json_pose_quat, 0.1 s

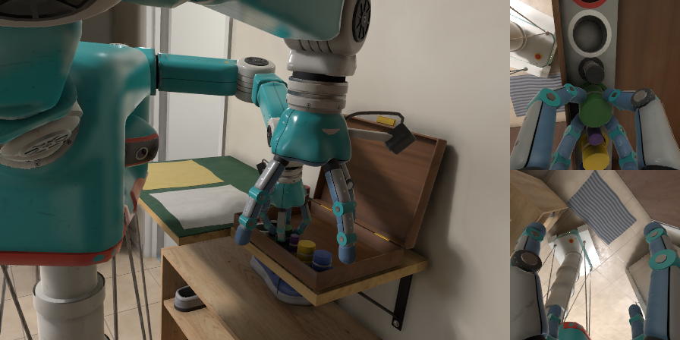R 342 -332 239, -1 -1 -100, -90 -43 1, 126, tips 0 -73 123, 72 0 123, 0 72 123, -72 0 123. L 415 53 54, 10 18 -98, 33 92 20, 29, tips 0 21 123, 22 0 122, 0 -21 123, -20 0 123. Base. Camera 226 -760 427, 14 95 -29, 99 -12 8
{"right": {"position": [0.342, -0.332, 0.239], "rotation": [0.005, 0.847, -0.532, -0.001], "gripper": 0.126, "thumb": [0.000, -0.073, 0.123], "index": [0.072, 0.000, 0.123], "middle": [0.000, 0.072, 0.123], "ring": [-0.072, 0.000, 0.123]}, "left": {"position": [0.415, 0.053, 0.054], "rotation": [0.034, 0.170, 0.980, 0.095], "gripper": 0.029, "thumb": [0.000, 0.021, 0.123], "index": [0.022, 0.000, 0.122], "middle": [0.000, -0.021, 0.123], "ring": [-0.020, 0.000, 0.123]}, "base": [0.000, 0.000, 0.000]}

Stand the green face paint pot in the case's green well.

{"right": {"position": [0.342, -0.332, 0.240]}, "left": {"position": [0.415, 0.052, 0.049], "rotation": [0.034, 0.171, 0.980, 0.095], "gripper": 0.014, "thumb": [0.000, 0.011, 0.119], "index": [0.010, 0.002, 0.117], "middle": [0.001, -0.007, 0.117], "ring": [-0.008, 0.002, 0.117]}}
